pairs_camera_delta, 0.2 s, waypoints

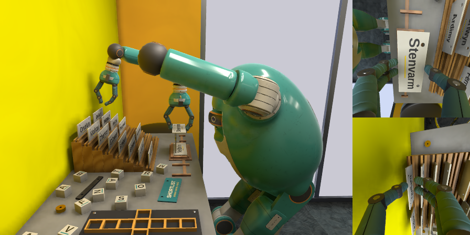R -337 -76 1160, -28 94 22, 96 27 7, 12, tips 0 -15 145, 12 14 147, -12 14 146. L 12 37 1058, -1 97 23, -100 -1 -1, 54, tips 0 36 146, 12 -35 147, -12 -35 147. Base. Camera 414, -1 -97 -24

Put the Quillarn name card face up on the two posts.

R: position x=-9 y=+11 z=+4 rotation rx=+1.1 ry=-1.7 rz=+4.5 grip=+1 thumb thumb_x=+0 thumb_y=+0 thumb_z=+1 index index_x=+0 index_y=+0 index_z=+0 middle middle_x=+0 middle_y=+0 middle_z=+0 | L: position x=+4 y=+12 z=+4 rotation rx=+0.3 ry=-0.1 rz=-1.5 grip=-3 thumb thumb_x=+0 thumb_y=-2 thumb_z=+0 index index_x=+0 index_y=+1 index_z=+0 middle middle_x=+0 middle_y=+1 middle_z=+0 | base forward=+0 left=+0 turn_left=+0.0
